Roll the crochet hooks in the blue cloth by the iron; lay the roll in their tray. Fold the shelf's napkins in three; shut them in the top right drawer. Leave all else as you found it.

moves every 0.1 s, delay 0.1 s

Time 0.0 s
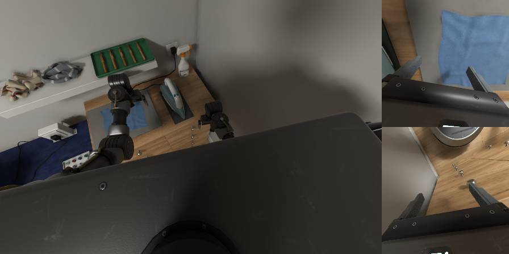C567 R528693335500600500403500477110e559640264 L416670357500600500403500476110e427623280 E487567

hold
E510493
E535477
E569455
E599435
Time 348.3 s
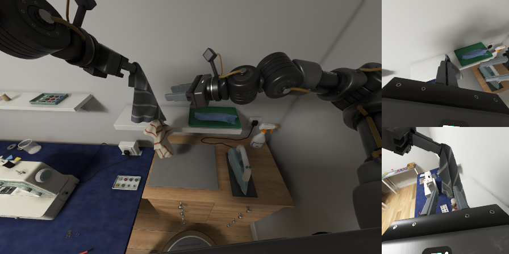C545 R481551342408525529529498596038e608539323 L455537352523555580587525458002e382490279 E495545

R494489500500502503500 L498503504500490500500
R496493500499502503500 L498502503500493500500
R497496500 L498501502500496500500
hold
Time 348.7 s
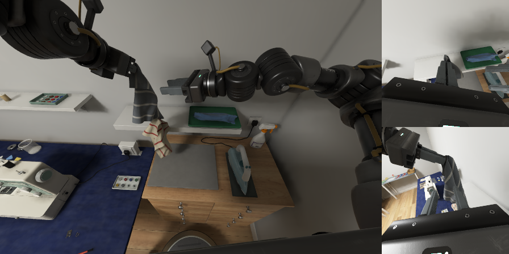C545 R479546342407521531532500595038e606538324 L454538354513555582591526469002e388487281 E495545

hold
hold
hold
hold
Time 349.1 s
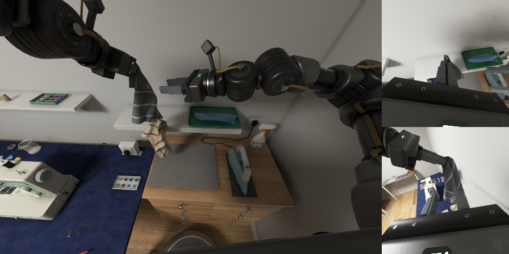C545 R479546342407521531532500595038e606538324 L454538354512555582592526469002e389486281 E495545

hold
hold
hold
hold
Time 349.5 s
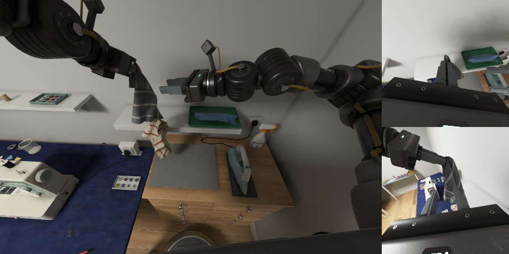C545 R479546342407521531532500595038e606538324 L454538354512555582592526469002e389486281 E495545

hold
hold
hold
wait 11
R500511501
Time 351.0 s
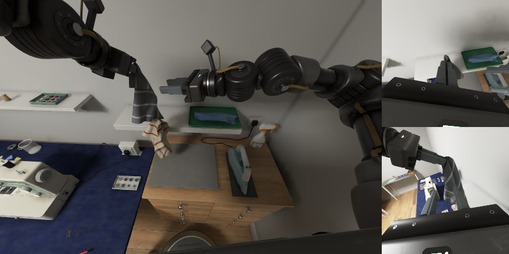C545 R479546342407521531532500595038e606538324 L454538354512555582592526469002e389487281 E495545

R499523502500500499500
R498536503
R497544503500500499497e499533503
R497550503e499537502 L500500500
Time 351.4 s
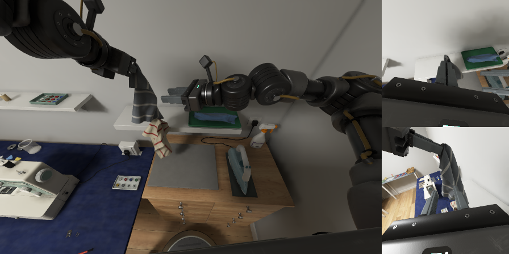C545 R478558343408522531532500595038e606545325 L454538354512555582592526469002e389487281 E495545

R497550503500500499500e498539500
R497550503499500499500
R497546503
R498539503500500499500
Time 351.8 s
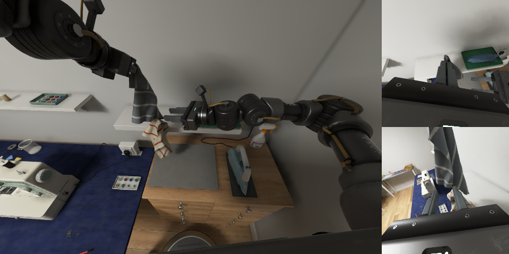C545 R476581345408523531532500595035e604566325 L454538354512555582592526469002e389487281 E495545

R499529502
R500515501
hold
hold
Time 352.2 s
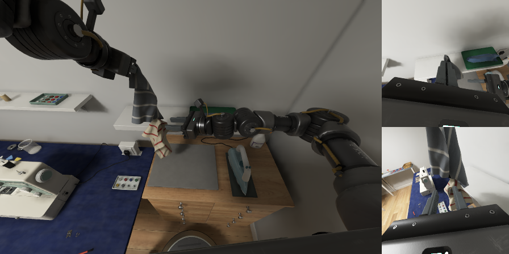C545 R476589345408524531532500595035e604572324 L454538354512555582592526469002e389487281 E495545

hold
hold
R493498504500500501500
R485497507500500502504
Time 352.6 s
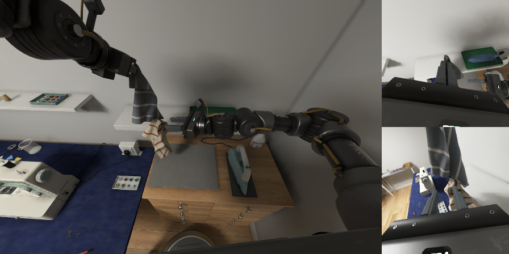C545 R475588346408524531532500595035e603572324 L454538354512555582592526469002e388487281 E495545

R481496508501500503500
R482496508501500503507
R482496508501500503500
R484497508501500503500e485503505
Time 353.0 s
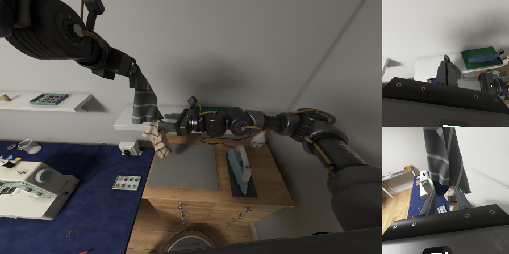C545 R469587349407520531532500595042e598574326 L454538354512555582592526469002e389487281 E495545

R490498505
hold
hold
hold
hold
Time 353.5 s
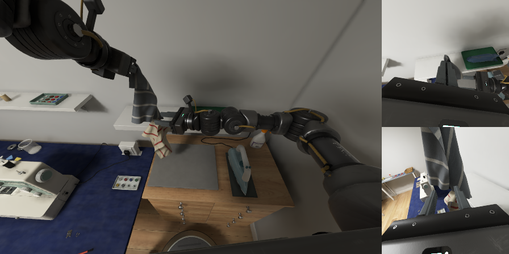C545 R465586351407518531532500595042e594574328 L454538354512555582592526469002e389487281 E495545

hold
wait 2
R494500501
R487501503500500500497
R483502505
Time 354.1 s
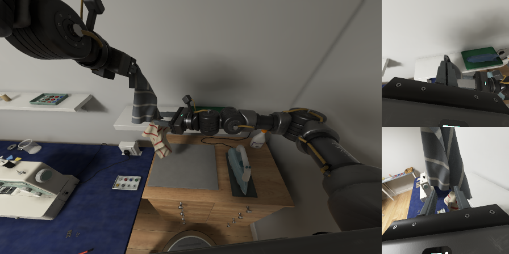C545 R463587351407518531532500595042e593574328 L454538354512555582592526469002e388487281 E495545

R483502505
R484502505
R486501504
R492501502
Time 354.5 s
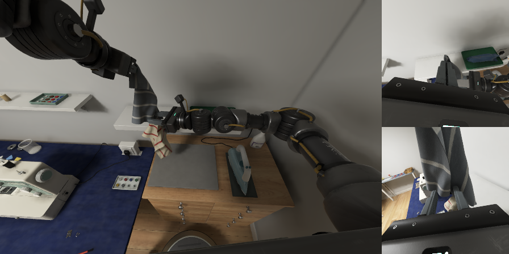C545 R457587354407518531532500595039e586575330 L454538354512555582592526469002e389487281 E495545

R497500501
hold
hold
hold
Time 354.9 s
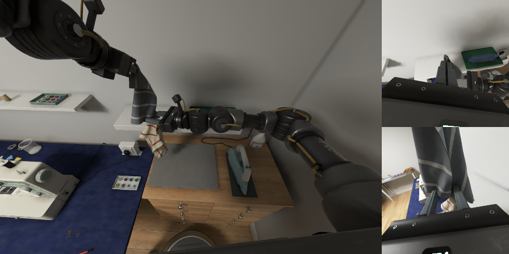C545 R455588354407518531532500595039e584576330 L454538354512555582592526469002e389487281 E495545

hold
R500500500500500500494
hold
R501500500500500500494
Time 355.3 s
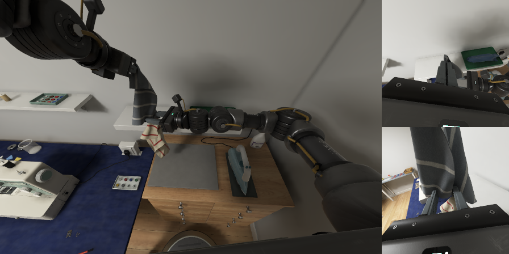C545 R455588354407518531532500595033e584576330 L454538354512555582592526469002e389487281 E495545

R501500499500500500494
R500500499500500500494
R500500500500500500494
R500500500500500500494
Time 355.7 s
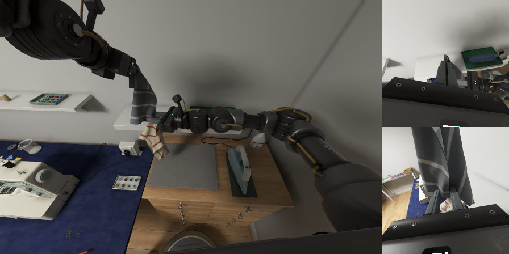C545 R455588354407518531532500595021e584576330 L454538354512555582592526469002e389487281 E495545

R500499500500500500494
R500499500500500500494
R500500500500500500495
R500500499500500500496
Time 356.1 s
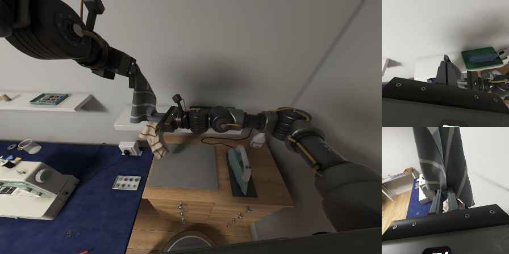C545 R455588354407518531532500595010e584576330 L454538354512555582592526469002e389487281 E495545

R500500499500500500497
R500500500500500500497
R500500500
hold
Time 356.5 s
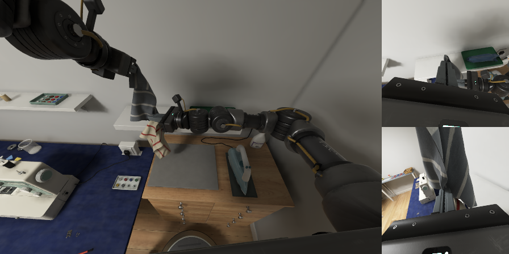C545 R455588354407518531532500595002e584576330 L454538354512555582592526469002e389487281 E495545

hold
hold
hold
hold
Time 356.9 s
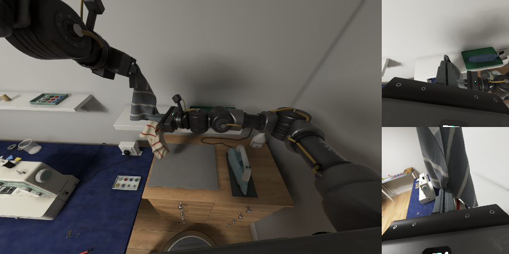C545 R455588354407518531532500595002e584576330 L454538354512555582592526469002e389487281 E495545

hold
hold
hold
hold
R505499498 L499500499500503500500
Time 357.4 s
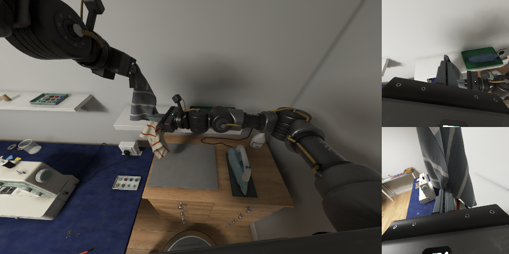C545 R455588354407518531532500595002e584576330 L454538354512555582592526469002e389487281 E495545

R510497497500499499500 L497500499500506500500
R515496495500498497500 L495501498500509500500
R517494494500498497500 L493501497500511499500
R518493494500498497500 L493500497500513499500
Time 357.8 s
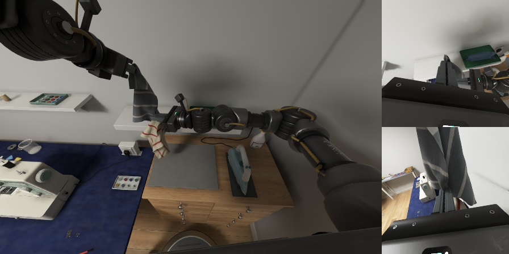C545 R460586353407520530530499595002e589572329 L452538353520555581588526461002e379492279 E495545

R519492494500497496500 L493500497500513500500
R519491494500497496500 L494500497500513500500
R519491494500497496500 L494501497500513500500
R517490494500497496500e515479497 L494501498500514500500
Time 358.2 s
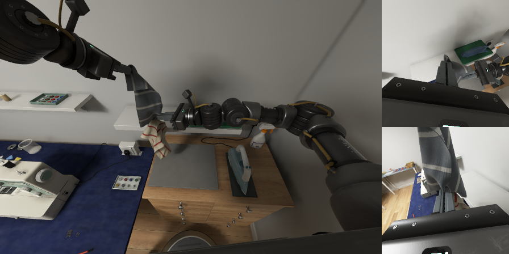C545 R467583351407524527527498596002e595568329 L450539352533555577581526447002e371500277 E495545

R516489495500498496500e514478497 L494501498500514499500
R515489496499498497500 L494501497500513499500
R514489496499497497500 L494501497500513500500
R513487496500497496500 L495501498500513500500
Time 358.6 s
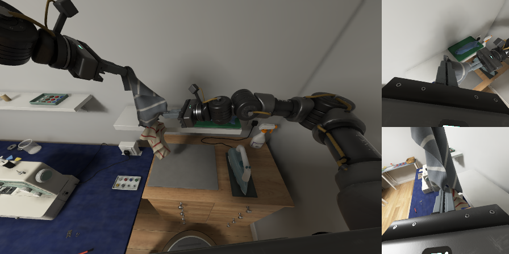C545 R474579348407529524524497597002e601560327 L447539351547555569569526432002e362509273 E495545

R512487496500498496500 L495501498500513500500
R510487497500498496500 L495501498499513500500
R510486497500497495500 L495501498499513499500
R509484498500497495500 L495501498498513499500e496507497
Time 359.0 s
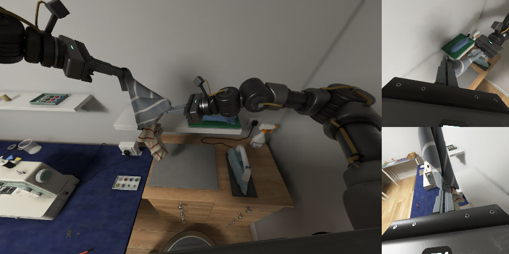C545 R479574347408534521521496598002e605552326 L445540350559556559555526420002e357515271 E495545

R509483497500497495500 L495501498498513499500e497505498
R508483497500498495500 L495501498498513499500
R509482498500498495500 L495502497497513499500
R509481498500497495500 L495502497497513499500
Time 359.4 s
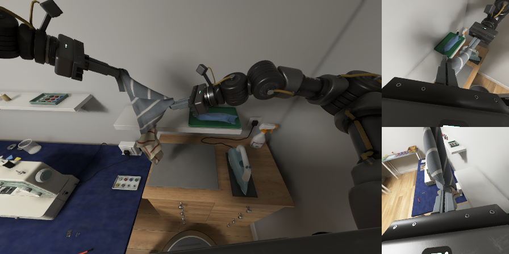C545 R483566346411541517516495598002e607541324 L442540350571556543537522410002e355518271 E495545

R508480498501497495500 L495501498498513500500
R507478498501498495500 L496502498498512500500
R506477498500498494500 L496502497497512500500
R506476498500497494500e497472494 L495502497497513499500
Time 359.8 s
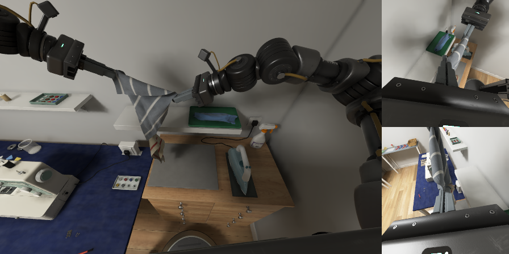C545 R486557345413548515513493599002e607531322 L440541349577557528520519404002e357519273 E495545

R505476498500497495500e498473493 L495501497498513499500
R504476499500498495500e496476494 L495501498498512499500
R503477499501498495500 L496501498498511500500
R502481499501498496500 L497501498498510500500
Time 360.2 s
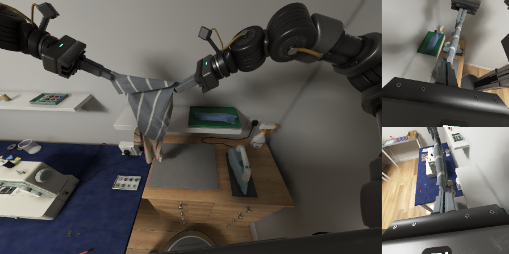C545 R488547344417554512509492599002e605521320 L438541348582556511503516401002e360517277 E495545

R502485499500498497500 L498501498498507500500
L499500499499504500500
R500497500
L500500500
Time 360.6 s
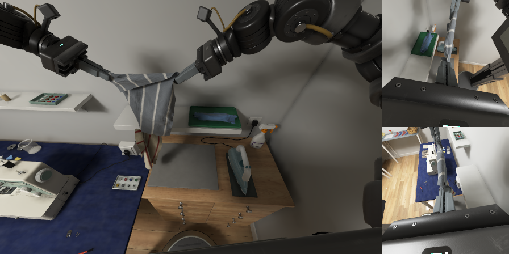C545 R489542344419557510506491599002e604517319 L437541347582557503494514401002e362516279 E495545

hold
hold
hold
hold
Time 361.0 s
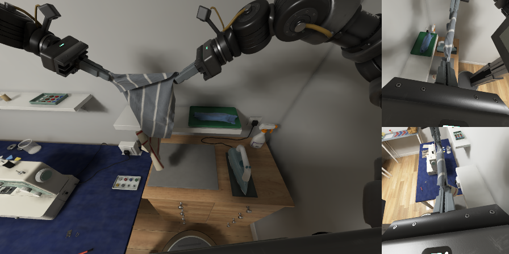C545 R488542344419557510506491599002e604517319 L437542347582557503494514401002e362516279 E495545

hold
hold
hold
hold
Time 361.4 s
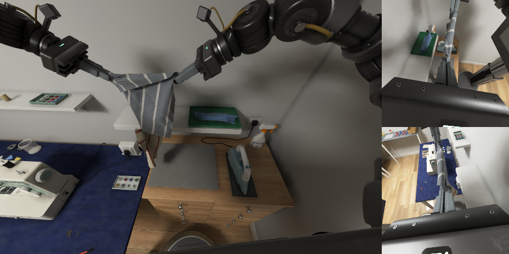C545 R488542344419557510506491599002e604517319 L437541347582557503494514401002e362516279 E495545

hold
hold
hold
hold
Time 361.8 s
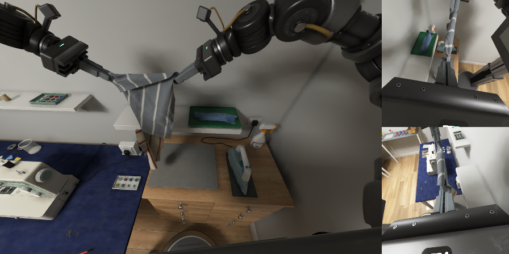C545 R488542344419557510506491599002e604517319 L437541347582557503494514401002e362516279 E495545

hold
hold
hold
hold
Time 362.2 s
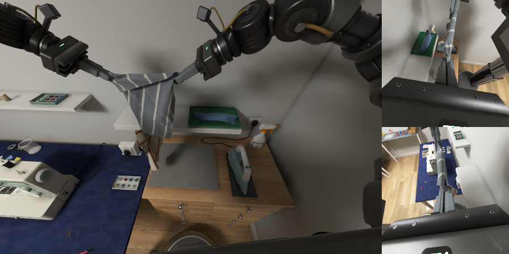C545 R489542344419557510506491599002e604517319 L437541347582557503494514401002e362516279 E495545

hold
hold
hold
hold
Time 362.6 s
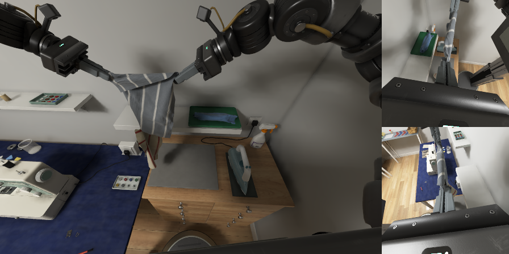C545 R488542344419557510506491599002e604517319 L437541347582557503494514401002e362516279 E495545

hold
hold
hold
hold
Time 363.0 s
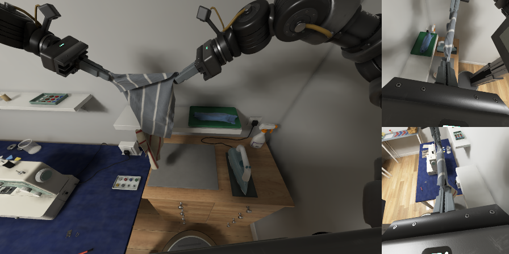C545 R488542344419557510506491599002e604517319 L437541347582557503494514401002e362516279 E495545

hold
hold
hold
hold
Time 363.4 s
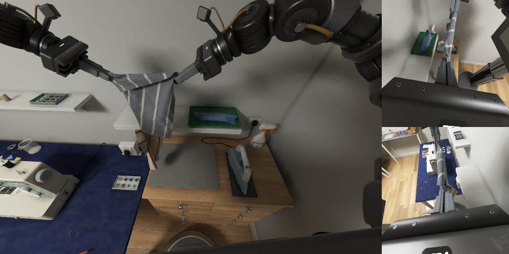C545 R488542344419557510506491599002e604517319 L437541347582557503494514401002e362516279 E495545

hold
R500495495499500500500 L501501495498500500500
R500490491497500499500 L503503490496500500500
R500484486495500498500 L505504485494500500500
R499480482493500498500 L506504482493500501500
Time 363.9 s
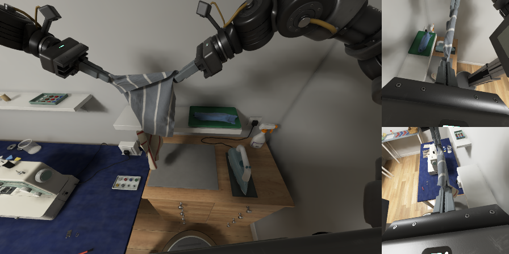C545 R488539341419559508506495600002e603514318 L438543344582557500494509401002e360517278 E495545

R498478480493500498500 L507504480492500501500
R499478480493500498500 L507504479491501500500
R499478481493499498500 L508505480491501500500
R499479481492499498500 L508505480491500501500
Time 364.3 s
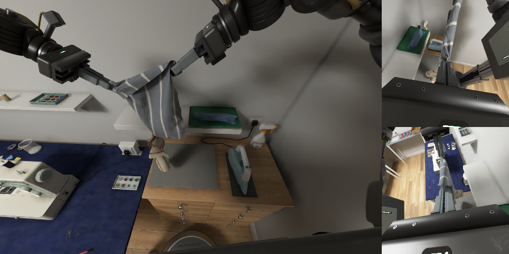C545 R488530333421562501506505600002e601508316 L441544336582557493494497400002e359519277 E495545

R499478481492500498500 L507505481491500501500
R499480482493500498500 L506504482492500500500
R499483485495500499500 L505503485493500500500
R500487489496500499500 L504502488495500500500
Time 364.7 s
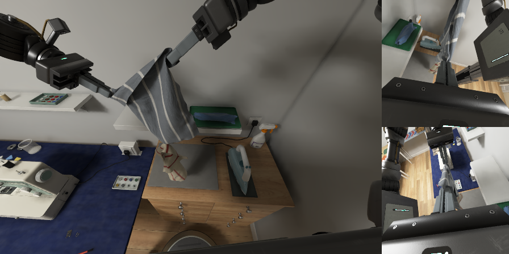C545 R487522326423563495506515599002e599503314 L444546328582556487494485401002e357521276 E495545

R501493494 L502502494
R501497498 L501501498
hold
hold
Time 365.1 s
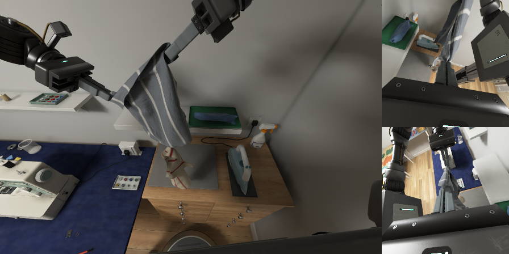C545 R487520324423564494507517598002e598502314 L445547327582556485494483402002e357522276 E495545

hold
hold
hold
hold
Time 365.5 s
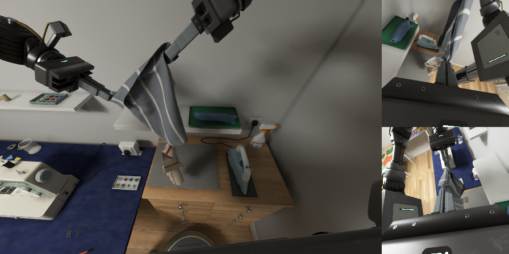C545 R487520324423564494506517598002e598502314 L445547327582556485494483402002e357522276 E495545

hold
hold
hold
hold
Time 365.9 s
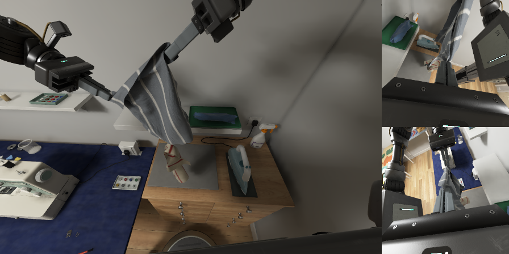C545 R487520324423564494507517598002e598502313 L445547327582556485494483402002e357522276 E495545

hold
hold
hold
hold
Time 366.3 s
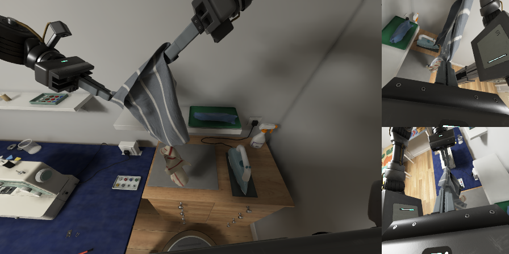C545 R487520324423564494507517598002e598502313 L445546327582556485494483402002e357522276 E495545

hold
hold
hold
hold
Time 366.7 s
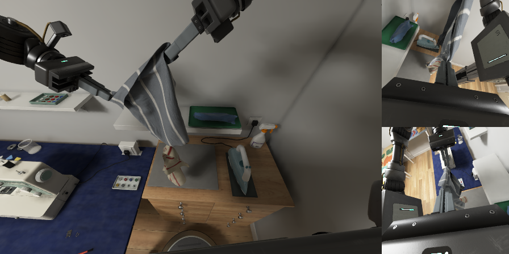C545 R487520324423564494507517598002e598502313 L445547327582556485494483402002e357522276 E495545

hold
hold
hold
hold
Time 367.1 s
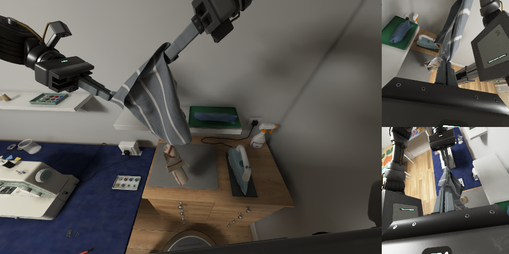C545 R487520324423564494507517598002e598502313 L445547327582556485494483402002e357522276 E495545

hold
hold
hold
hold
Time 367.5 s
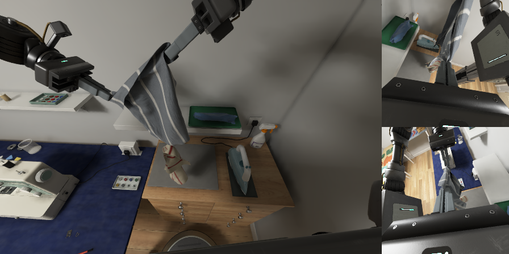C545 R487520324423564494507517598002e598502313 L445547327582556485494483402002e357522276 E495545

hold
hold
hold
hold
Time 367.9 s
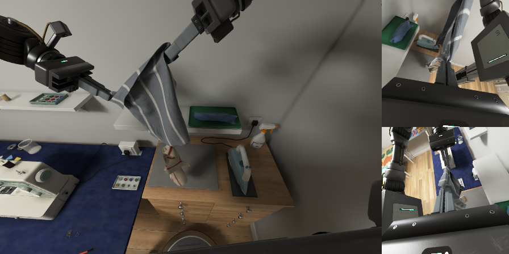C545 R487520324423564494507517598002e598502313 L445547327582556485494483402002e357522276 E495545

hold
hold
hold
hold
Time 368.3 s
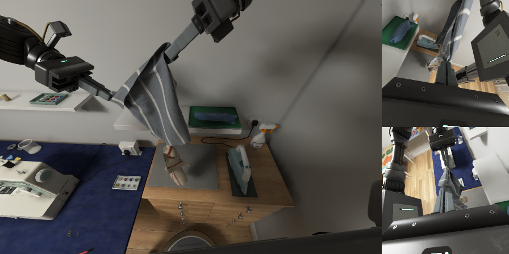C545 R487520324423564494507517598002e598502313 L445547327582556485494483402002e357522276 E495545

hold
hold
hold
hold
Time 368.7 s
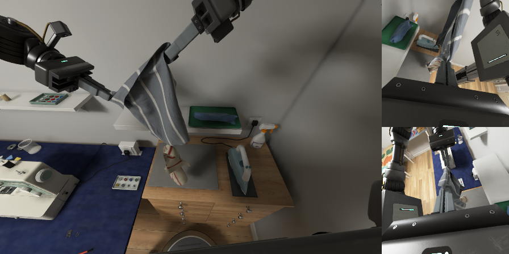C545 R487520324423564494507517598002e598502313 L445547327582556485494483402002e357522276 E495545

hold
hold
hold
hold
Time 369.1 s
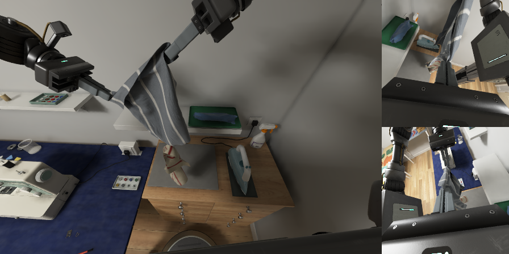C545 R487520324423564494507517598002e598502313 L445547327582556485494483402002e357522276 E495545

hold
R501499499499500500500 L500500499499500501500
R502500492497500501500 L500499492497500501500
R503501483495499501500 L500499483495500501500
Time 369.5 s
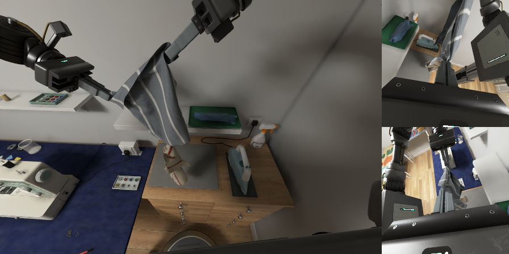C545 R487520324423564494507518598002e598502313 L445546326581556485494482402002e357522276 E495545

R505503475493500501500e510505499 L500498475493500500500
R506505469491500500500 L499498470491501500500
R506507468490500501500 L499498468490501501500
R506510470490499501500 L500499470490500501500e492505487
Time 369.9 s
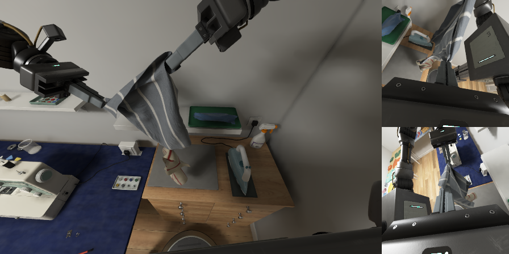C545 R489522313423562487506528596002e602505314 L445546316581555479494472404002e354524273 E495545

R506512475490499500500 L501499476490500501500
R506514480491500500500 L501500480491501501500
R505517483493499499500 L500505483493501501500
R505521485495499499500 L500511484495501501500
